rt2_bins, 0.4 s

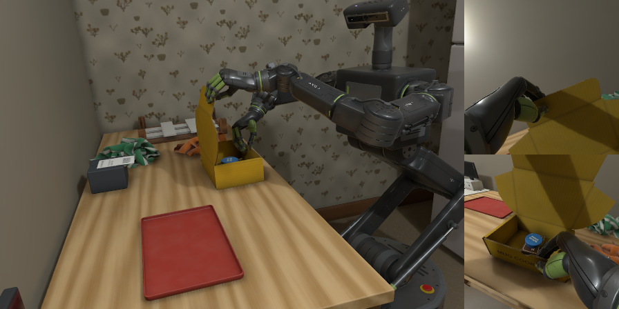R 482 -127 64, 17 48 -86, 98 -14 11, 0, tips 15 40 123, 21 52 125, 6 52 124, -13 50 122, -26 51 109. L 614 -61 267, 62 -46 -64, -68 9 -73, 0, tips 17 -42 124, 23 -56 125, 5 -53 125, -13 -51 122, -27 -54 110. Base. Camera 971 932 456, -36 -87 -33, -91 40 -8

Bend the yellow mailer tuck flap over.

0 128 128 128 128 128 128 255 128 128 128 128 128 128 128 128 128 128 128 128 128 128 128 117 130 119 120 70 130 255 128 128 128 128 128 128 128 128 128 128 128 128 128 128 128 128 128 128
